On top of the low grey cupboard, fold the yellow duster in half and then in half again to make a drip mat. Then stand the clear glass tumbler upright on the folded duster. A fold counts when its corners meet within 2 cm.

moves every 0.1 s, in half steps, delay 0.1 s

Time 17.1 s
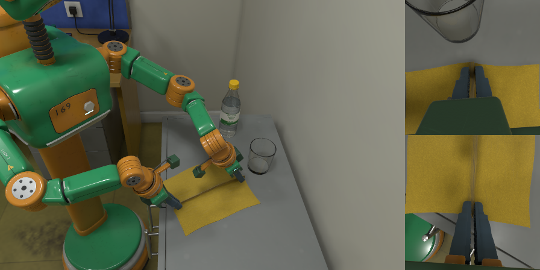C544 R492680370542587524549500413004e418630341 L538681395542588524549500413008e490624426

hold
hold
R498486499498500504500 L502486501499500502500
R500462500498500506500 L502462501
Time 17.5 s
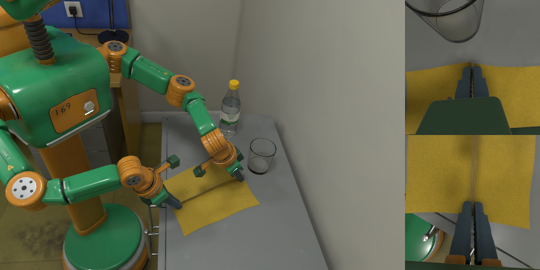C544 R492680370542587524549500413004e418630341 L538681395541588524549500413002e490624426

R503434499498502504500 L503434499499502502509
R498416499 L500414500
R499406497500504500500 L502406494501502498500
R502410494500506500500 L507410488501504498500
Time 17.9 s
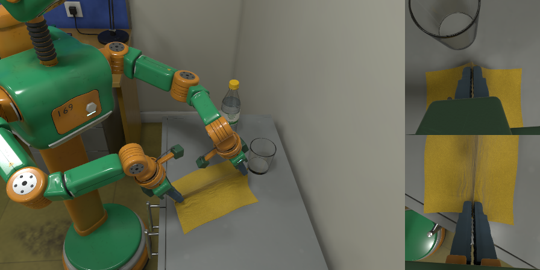C544 R493666370540589522549500413003e420621341 L540667394540589522548500412002e491616426

R508426490500506500500 L515424480501506498500
R510444491501506498500 L515442480501508498500
R505468493 L510466487
R499488497500502500500
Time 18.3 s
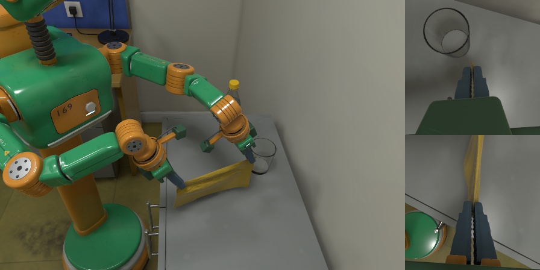C544 R495652368541589521545500411003e422614342 L543652391541589521545500410003e487608418

hold
hold
hold
hold
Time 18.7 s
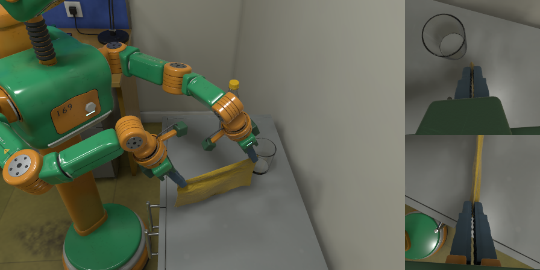C544 R495652368541589521544500410003e423614342 L543652390541589520544500410003e487608418

hold
hold
L493500506
hold
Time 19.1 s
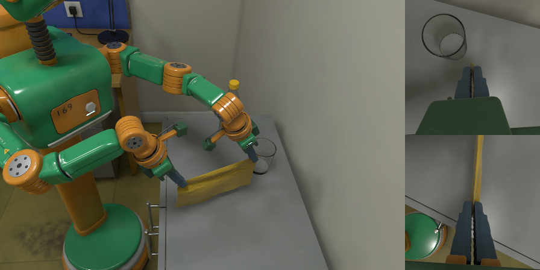C544 R495652368541589521544500410003e423614342 L543652390541589520544500410003e487608418

hold
hold
hold
hold
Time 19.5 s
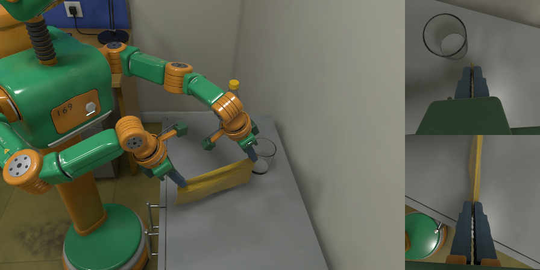C544 R495652368541589521544500410003e423614342 L543652391541589520544500410003e488608419

hold
hold
hold
hold
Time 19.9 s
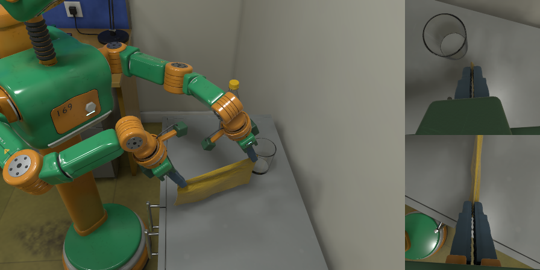C544 R495652368541589521544500410003e423614342 L543652391541589520544500410003e488608419

hold
hold
hold
hold
